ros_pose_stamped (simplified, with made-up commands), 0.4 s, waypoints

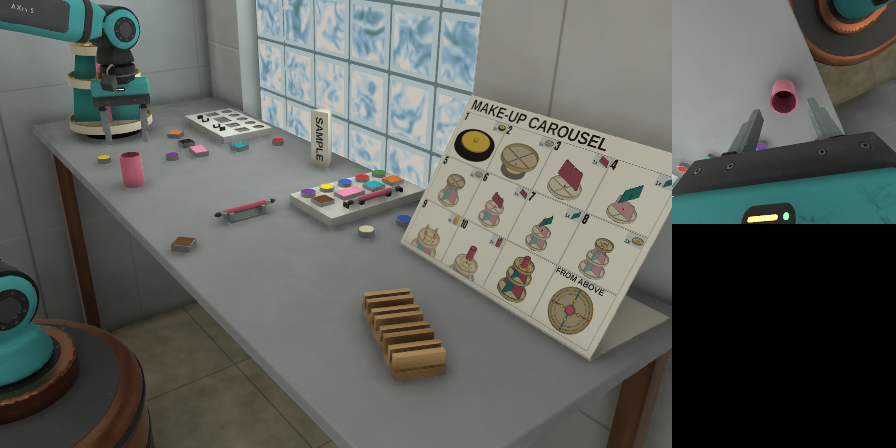R 403 -34 108, -1 -1 -100, -77 63 1, 62. Base. Camera -443 -1094 516, 76 48 -43, 54 -84 0
pose: {position: {x: 0.4033, y: -0.0343, z: 0.1080}, orientation: {x: 0.427, y: -0.904, z: 0.000, w: 0.007}}
gripper: {position: 0.0620}
base: {forward: 0.0000, left: 0.0000, turn_left: 0.000}

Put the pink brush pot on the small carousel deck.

pose: {position: {x: 0.4038, y: -0.0333, z: 0.0582}, orientation: {x: 0.427, y: -0.904, z: 0.003, w: 0.000}}
base: {forward: 0.0000, left: -0.0001, turn_left: 0.000}
